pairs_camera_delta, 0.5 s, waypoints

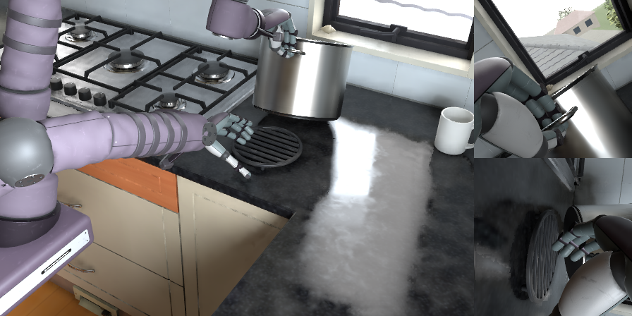R 17 -5 1288, 75 50 44, -5 -61 79, 114, tips 15 -24 137, 21 109 141, 4 109 141, -13 110 136, -28 111 118. L 120 -247 1304, 34 52 78, -46 82 -34, 0, tips 14 -41 138, 20 -47 140, 4 -44 139, -12 -43 136, -27 -43 120. Camera 789, 1 -82 -58

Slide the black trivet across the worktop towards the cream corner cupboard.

R: position x=-32 y=-41 z=+85 rotation rx=+0.2 ry=+6.7 rz=+4.0 thumb thumb_x=+0 thumb_y=+0 thumb_z=+0 index index_x=+0 index_y=+0 index_z=+0 ring ring_x=+0 ring_y=+0 ring_z=+0 | L: position x=-1 y=-2 z=-2 rotation rx=+0.0 ry=+0.0 rz=+0.1 thumb thumb_x=+5 thumb_y=-26 thumb_z=-12 index index_x=-1 index_y=+16 index_z=-8 middle middle_x=+0 middle_y=+5 middle_z=-3 ring ring_x=+1 ring_y=+6 ring_z=-4 little little_x=+0 little_y=-3 little_z=+2
